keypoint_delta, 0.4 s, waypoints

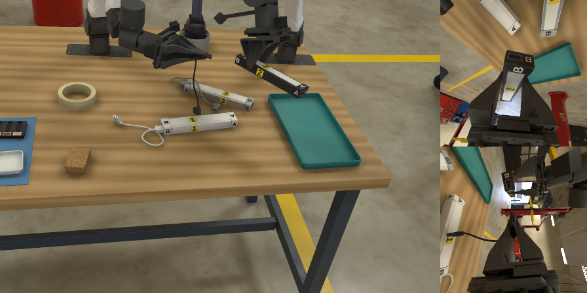R 26 628 1145, 93 5 -35, 10 -99 14, 10. L 161 637 1146, 18 91 -36, 65 16 75, 39. Camera 815, 7 62 78, 99 -12 0

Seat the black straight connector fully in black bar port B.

R516497505492492481492512481 L484494486474507501524496499
